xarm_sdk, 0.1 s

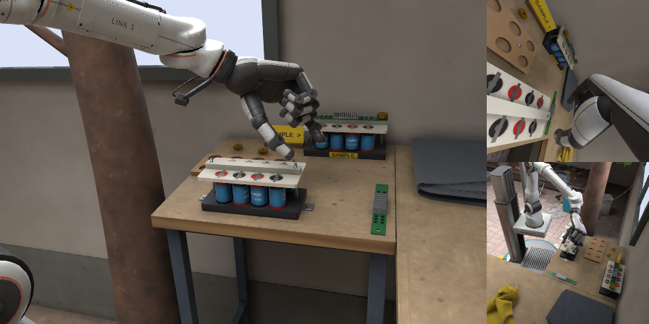R 439 -434 139, -42 -53 -74, 78 -62 1, 49, tips 21 20 176, 21 117 178, 9 62 106, -14 57 94, -30 56 85. Base. Camera -345 -410 438, 91 11 -39, 9 -99 -7
arm.set_servo_cartesian([439.2, -434.3, 139.1, 179.0, 42.6, 50.7])
arm.set_gripper_position(304)
arm.move_thumb(21.5, 19.5, 175.9)
arm.move_index(21.2, 117.3, 178.3)
arm.move_middle(8.7, 61.8, 105.6)
arm.move_ring(-14.0, 57.0, 94.2)
arm.move_little(-30.1, 55.7, 84.6)
base.move(0.0, 0.0, 0.0)

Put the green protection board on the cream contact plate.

arm.set_servo_cartesian([435.2, -459.9, 138.9, 178.9, 40.9, 43.1])
arm.set_gripper_position(224)
arm.move_thumb(21.5, 28.5, 160.0)
arm.move_index(21.2, 106.3, 165.3)
arm.move_middle(8.3, 62.3, 105.5)
arm.move_ring(-14.1, 57.1, 94.5)
arm.move_little(-30.2, 55.4, 85.0)
